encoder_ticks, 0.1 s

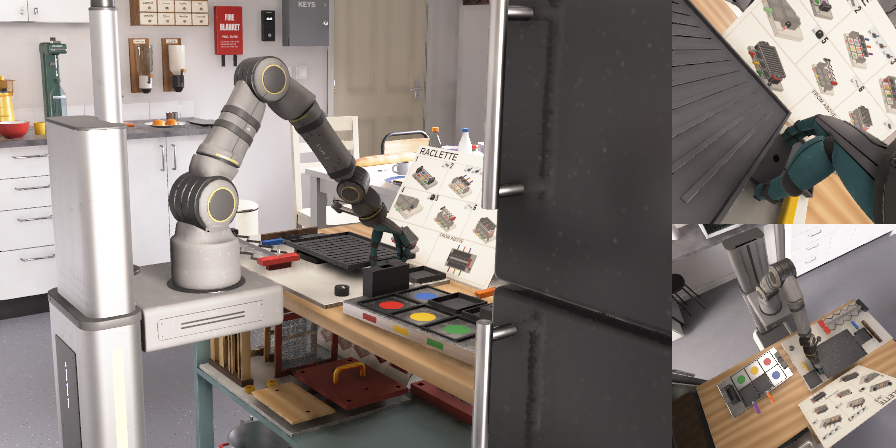R joints -12 26 -10 117 61 1 -55, 525 36 905, 0 0 -100, 100 0 0, 64, tips 13 0 105, 20 77 105, 5 77 105. Torso joints 577. Base. Camera -612 -1451 1409, 54 81 -22, 83 -56 0
1908,2342,1939,3379,2739,2061,1420,64,13,0,105,20,77,105,5,77,105,577,0,0,2048

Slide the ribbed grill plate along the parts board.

1964,2340,1983,3381,2731,2056,1403,50,13,27,103,19,64,106,5,64,104,577,0,0,2048
